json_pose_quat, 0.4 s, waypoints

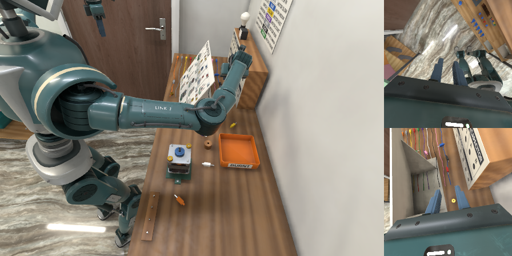R 678 -239 215, 50 44 -74, 67 -74 1, 34. L 360 299 324, 1 -1 -100, -27 -96 0, 23. Base. Camera -35 -644 687, 53 45 -72, 70 -71 7
{"right": {"position": [0.678, -0.239, 0.215], "rotation": [0.125, -0.870, -0.336, -0.338], "gripper": 0.034}, "left": {"position": [0.360, 0.299, 0.324], "rotation": [0.003, 0.991, -0.137, 0.005], "gripper": 0.023}, "base": [0.000, 0.000, 0.000]}

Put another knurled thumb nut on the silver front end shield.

{"right": {"position": [0.677, -0.240, 0.049], "rotation": [0.125, -0.870, -0.335, -0.338]}}
